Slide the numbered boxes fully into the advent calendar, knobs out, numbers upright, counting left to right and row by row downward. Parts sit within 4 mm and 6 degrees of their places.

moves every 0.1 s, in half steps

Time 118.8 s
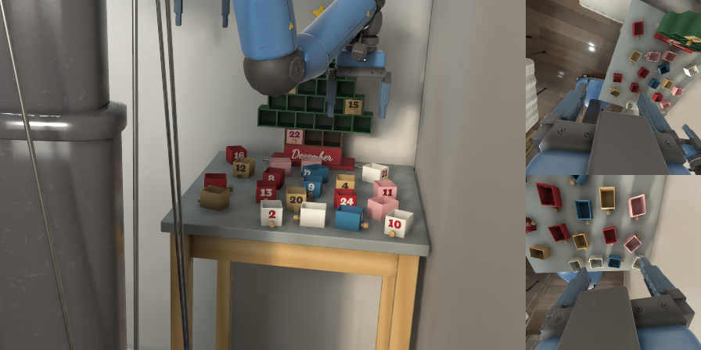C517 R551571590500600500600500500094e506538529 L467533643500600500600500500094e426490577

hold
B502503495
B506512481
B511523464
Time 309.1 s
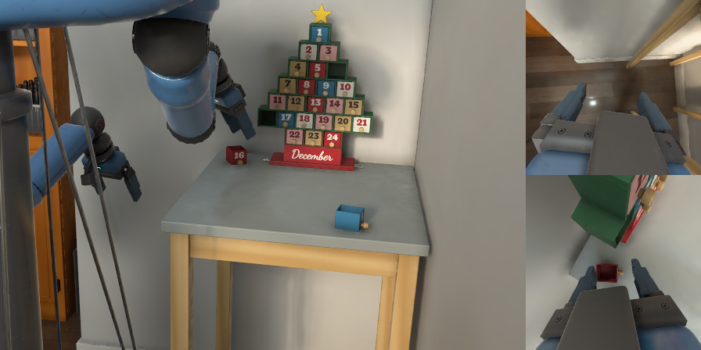C517 R491603677544587523547500412064e467574584 L417638648520587546592500461094e372616555

R467518527500540500500
R481510514500524500500
R494502504
hold
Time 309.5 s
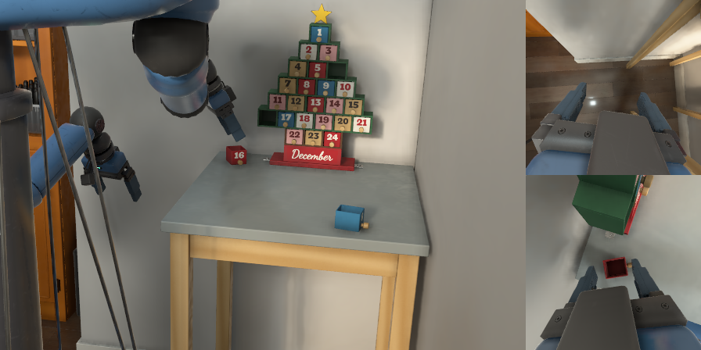C517 R488606680548586516533500406064e463563591 L417638648520587546592500461094e372616555

hold
hold
R500530500
R500558500
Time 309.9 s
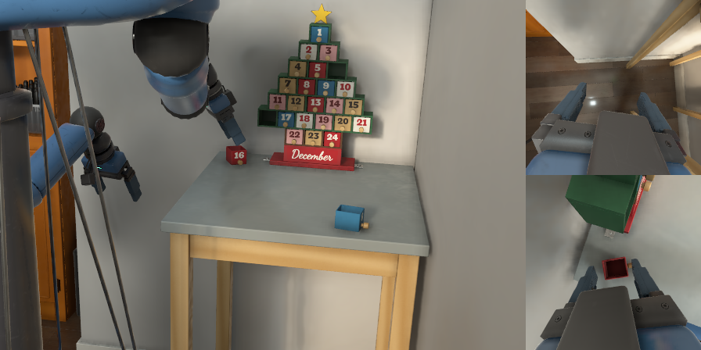C517 R488610680547587516533500406064e464563590 L417638648520587546592500461094e372616555

R503556499
R502536501
R500518500
hold
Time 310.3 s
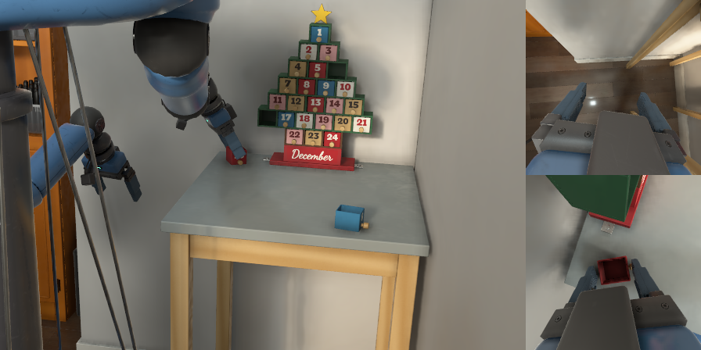C517 R488617680547587516533500406064e464563590 L417638648520587546592500461094e372616555

hold
hold
hold
R500500500500500500480
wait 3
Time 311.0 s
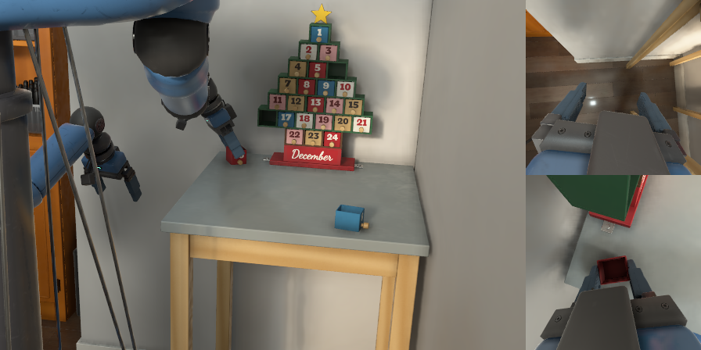C517 R488617680547587517533500406049e464563590 L417638648520587546592500461094e372616555

hold
hold
R498490495
R496474490
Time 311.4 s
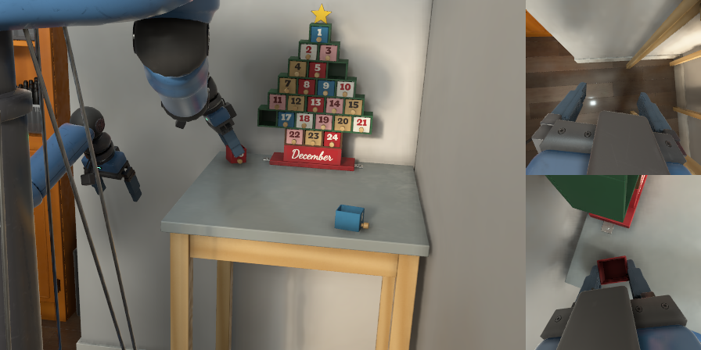C517 R488616679547587517533500406049e464564590 L417638648520587546592500461094e372616555

R493474480500498500500
R492490468500496500500
R493510471500496500500
R497522486
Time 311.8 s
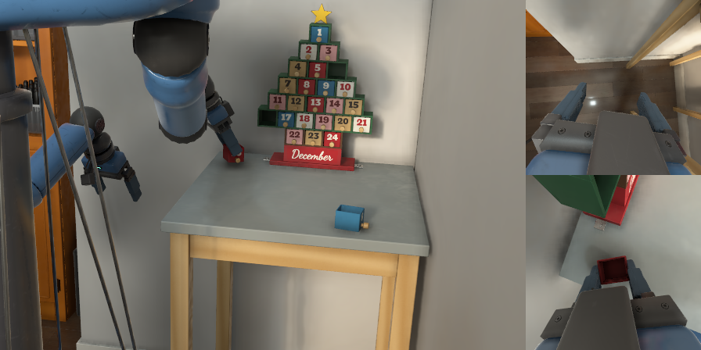C517 R486615674546587518536500407049e463574584 L417638648520587546592500461094e372616555

R499522497
hold
hold
hold
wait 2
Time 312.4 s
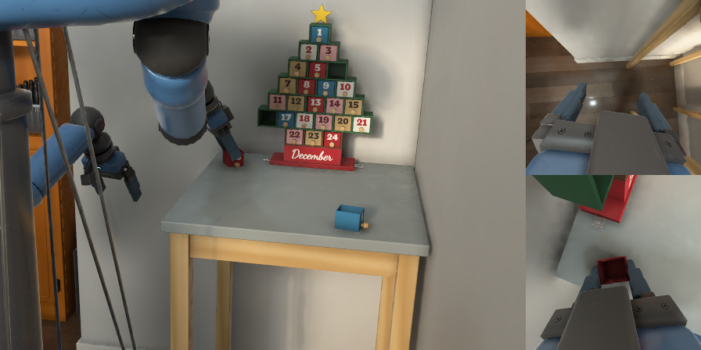C517 R486617674547587518535500407049e463575584 L417638648520587546592500461094e372616555

R500500500500500500516
hold
hold
hold
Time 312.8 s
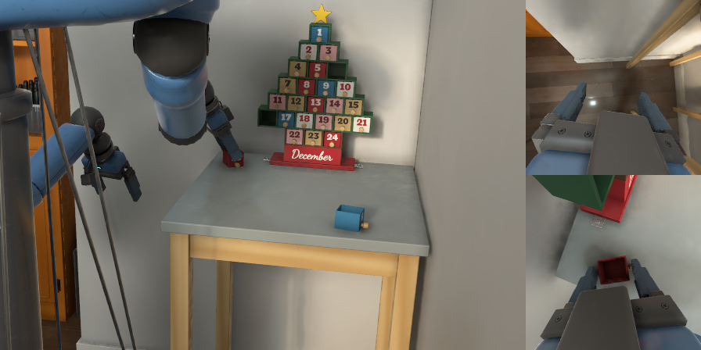C517 R486617674547587518535500407065e463575584 L417638648520587546592500461094e372616555

hold
hold
R500484500
R500460500
R501448498500494500500
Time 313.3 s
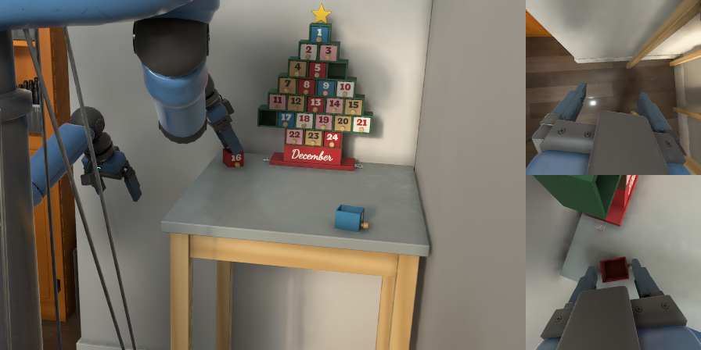C517 R486611674546587518536500407065e463574584 L417638648520587546592500461094e372616555

R502452496500482500500
R504468495500462500500
R507486494497440501500
R508500492497422501500
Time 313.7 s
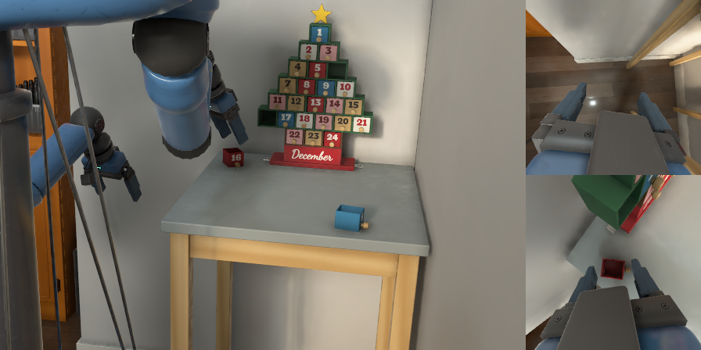C517 R487606673536587533567500426065e466581580 L417638648520587546592500461094e372616555

R506504490499412502500
R506504485499406502500
R504502484498404499500
R502502484498408499500
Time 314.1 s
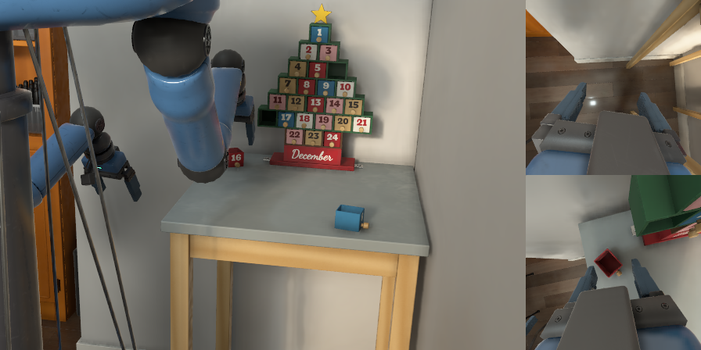C517 R488606670506588548599500488065e474591571 L417638648520587546592500461094e372616555

R503504482498416499500
R502504484498432499500
R502506490498452499500
R500506494500472500500
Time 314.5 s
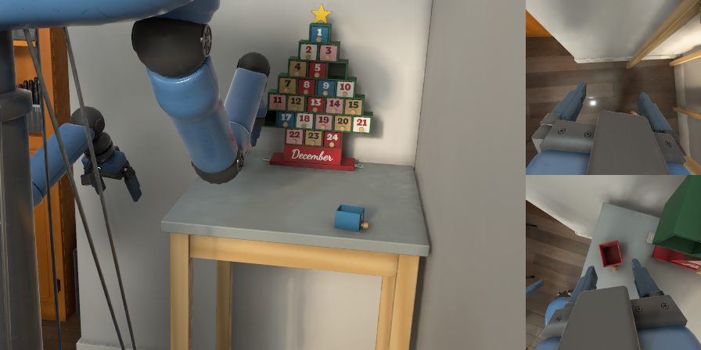C517 R489608667485588545594500533065e481590570 L417638648520587546592500461094e372616555

hold
hold
hold
R498530506498500499500
